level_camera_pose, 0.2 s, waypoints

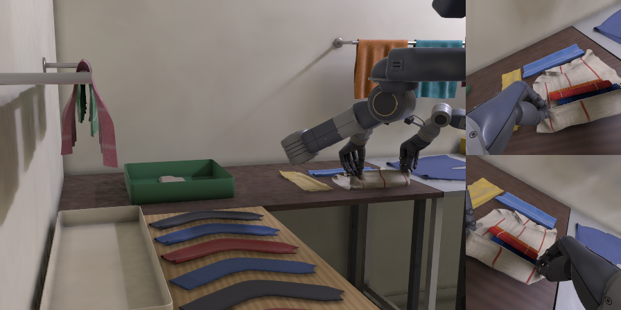R 629 405 1851, -20 97 -12, -26 6 96, 0, tips 16 41 125, 22 50 126, 4 48 126, -13 47 122, -27 49 109. L 450 405 1802, 23 97 3, 40 -6 -91, 0, tips 14 -42 125, 20 -53 126, 4 -47 124, -13 -47 122, -27 -49 109. Base. Camera 468, 0 19 98, 100 0 0
R657601713480597488474506596000t500500500i500500500m500500500r500500500l500500500 L612601700523597503540494409000t500500500i500500500m500500500r500500500l500500500 B500500500

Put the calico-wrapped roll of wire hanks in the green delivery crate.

R658600712480597489474506597000t501520492i498491497m501494497 L612600700523597504536495407000t502481493i500514495m500502499
